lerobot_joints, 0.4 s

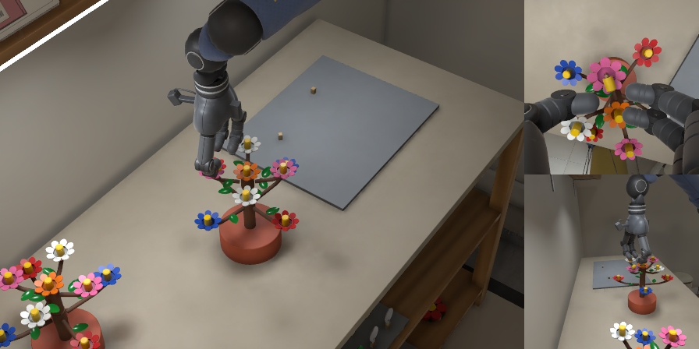R joints 127 1 -128 81 -62 42 -105, 840 85 240, -1 -3 -100, 3 -100 3, 26, tips 0 -25 158, 15 24 160, -15 24 160. Torso joints 551. Base. Camera 306 1153 1390, 27 -65 -71, -93 -36 -3
{"j1.pos": 126.7, "j2.pos": 0.9, "j3.pos": -127.8, "j4.pos": 80.6, "j5.pos": -62.0, "j6.pos": 41.6, "j7.pos": -104.7, "grip.pos": 17, "thumb_x.pos": 0.0, "thumb_y.pos": -25.1, "thumb_z.pos": 158.4, "index_x.pos": 15.2, "index_y.pos": 23.8, "index_z.pos": 159.9, "middle_x.pos": -15.2, "middle_y.pos": 23.6, "middle_z.pos": 159.7, "t1.pos": 551.4, "forward.pos": 0.0, "left.pos": 0.0, "turn_left.pos": 0.0}

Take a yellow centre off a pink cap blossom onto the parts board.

{"j1.pos": 126.6, "j2.pos": 0.8, "j3.pos": -128.4, "j4.pos": 80.8, "j5.pos": -61.0, "j6.pos": 41.5, "j7.pos": -107.5, "grip.pos": 17, "thumb_x.pos": 0.0, "thumb_y.pos": -25.9, "thumb_z.pos": 158.7, "index_x.pos": 15.2, "index_y.pos": 24.0, "index_z.pos": 159.8, "middle_x.pos": -15.2, "middle_y.pos": 23.8, "middle_z.pos": 159.7, "t1.pos": 551.4, "forward.pos": 0.0, "left.pos": 0.0, "turn_left.pos": 0.0}
